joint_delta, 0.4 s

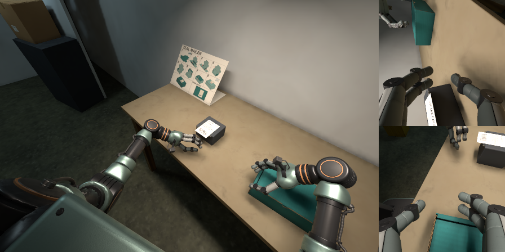R joints 16 -2 102 45 -109 18, 488 -64 124, 2 69 -72, 100 2 4, 56, tips 0 -37 146, 12 36 147, -12 36 147. L joints 17 22 71 88 -80 -87, 562 205 66, 28 -87 -40, -12 38 -92, 30, tips 0 24 146, 12 -23 147, -12 -23 147. Torso joints 771. Base. Camera 127 35 685, 63 30 -71, 43 -90 0

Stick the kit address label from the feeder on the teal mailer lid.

R500500500500500500499t500501500i500501500m500500500 L429537539651675530499t500501500i500500499m500500500 B500500500
